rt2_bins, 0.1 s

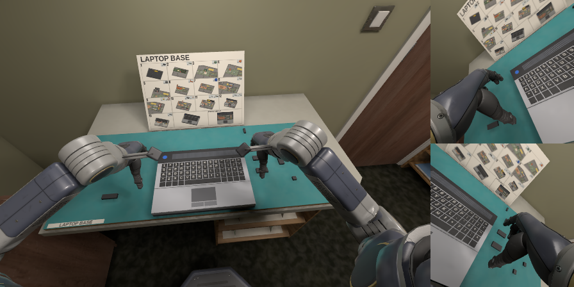R 437 -169 959, 0 0 -100, 100 4 0, 64, tips 15 -7 124, 15 101 125, 6 44 74, -10 40 66, -21 39 59. L 435 186 958, 0 0 -100, -100 -5 0, 92, tips 15 7 124, 24 -101 125, 7 -99 125, -10 -41 65, -21 -40 59. Base. Camera 112 -7 1429, 65 -6 -76, -9 -100 0

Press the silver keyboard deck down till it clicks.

0 122 114 134 128 128 134 90 128 129 128 128 128 128 128 128 128 128 128 128 128 128 128 121 142 134 128 128 119 15 128 128 128 128 128 128 128 128 128 128 128 128 128 128 128 128 128 128
